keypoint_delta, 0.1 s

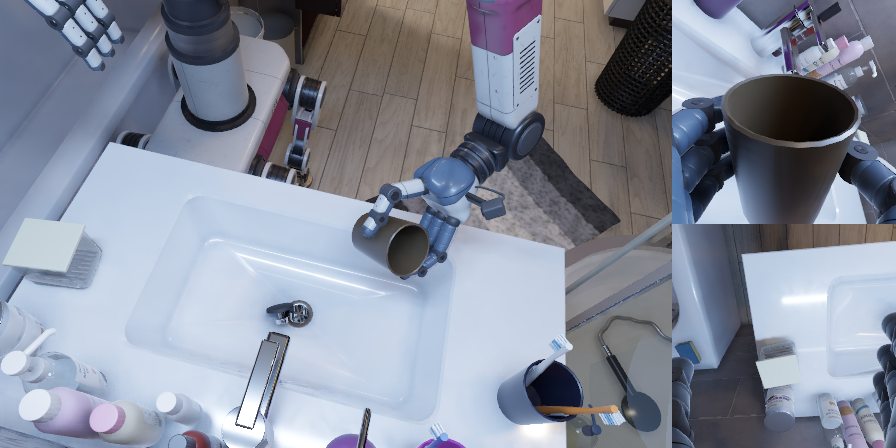R -312 350 431, 0 100 0, 97 0 -24, 126, tips 0 -75 145, 23 74 147, 0 74 147, -23 74 147. L 97 536 265, -71 30 -64, -59 -75 30, 57, tips 0 40 145, 23 -36 146, 0 -35 147, -23 -34 147. Camera 1466, 4 87 48, 100 -5 0

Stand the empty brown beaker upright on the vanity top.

R500500501500500499500500499 L545501512531523468537469466t500487498i500506499m500509499r500508499
